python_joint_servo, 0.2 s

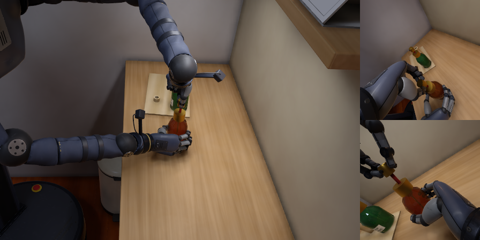R joints 44 -7 -71 46 -121 -1 -121, 592 244 60, -1 94 -34, 100 1 0, 59, tips 15 9 124, 21 82 125, 4 84 125, -12 84 121, -28 80 110. L joints 98 19 -117 66 90 -106 154, 594 240 194, 0 3 -100, 36 -93 -3, 16, tips 14 -31 124, 23 -62 125, 6 -63 125, -10 -43 56, -22 -42 51. Torso joints 797. Base. Camera 843 -598 865, -21 73 -65, 92 37 11
right.servo_j([0.761, -0.115, -1.243, 0.804, -2.114, -0.009, -2.103])
right.gripper.move(0.059)
right.move_thumb(0.015, 0.009, 0.124)
right.move_index(0.021, 0.082, 0.125)
right.move_middle(0.004, 0.084, 0.125)
right.move_ring(-0.012, 0.084, 0.121)
right.move_little(-0.028, 0.080, 0.110)
left.servo_j([1.704, 0.337, -2.038, 1.155, 1.567, -1.844, 2.690])
left.gripper.move(0.016)
left.move_thumb(0.014, -0.031, 0.124)
left.move_index(0.023, -0.062, 0.125)
left.move_middle(0.006, -0.063, 0.125)
left.move_ring(-0.010, -0.043, 0.056)
left.move_little(-0.022, -0.042, 0.051)
torso.move(0.797)
base.move(0.000, 0.000, 0.000)

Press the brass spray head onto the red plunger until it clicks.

right.servo_j([0.770, -0.116, -1.261, 0.796, -2.104, -0.016, -2.092])
right.gripper.move(0.044)
right.move_thumb(0.017, 0.049, 0.115)
right.move_index(0.020, 0.062, 0.122)
right.move_middle(0.004, 0.072, 0.124)
right.move_ring(-0.012, 0.079, 0.121)
right.move_little(-0.028, 0.079, 0.110)
left.servo_j([1.685, 0.334, -2.040, 1.148, 1.558, -1.831, 2.693])
left.gripper.move(0.001)
left.move_thumb(0.016, -0.051, 0.117)
left.move_index(0.022, -0.051, 0.121)
left.move_middle(0.006, -0.053, 0.121)
left.move_ring(-0.011, -0.042, 0.056)
